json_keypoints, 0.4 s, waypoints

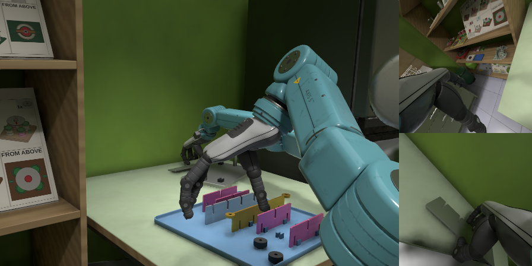R 446 -858 1, -6 0 -100, 52 -86 -3, 24, tips 17 20 106, 16 75 108, 6 44 66. L 542 6 179, 0 0 -100, -100 0 0, 96, tips 15 12 123, 21 -106 124, 4 -106 125. Base. Camera 694 591 400, -18 -97 -18, -98 18 3
{"right": {"points": [453.7, -858.1, 121.0, 434.7, -839.1, 1.9, 457.6, -876.9, 0.5], "thumb": [16.5, 19.8, 106.1], "index": [16.2, 74.5, 108.1], "middle": [6.2, 43.7, 66.0]}, "left": {"points": [542.7, 5.3, 299.1, 484.3, 5.6, 179.3, 600.3, 5.7, 178.9], "thumb": [15.2, 12.0, 123.1], "index": [21.2, -105.7, 124.2], "middle": [4.1, -106.2, 125.3]}, "base": [0.0, 0.0, 0.000]}

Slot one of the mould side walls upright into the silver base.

{"right": {"points": [451.5, -856.6, 126.5, 437.4, -845.8, 6.9, 452.7, -871.2, 6.5], "thumb": [17.2, 27.7, 104.8], "index": [18.2, 64.6, 104.1], "middle": [6.2, 44.7, 62.6]}, "left": {"points": [542.7, 5.2, 299.1, 484.3, 5.6, 179.3, 600.3, 5.6, 178.9]}}
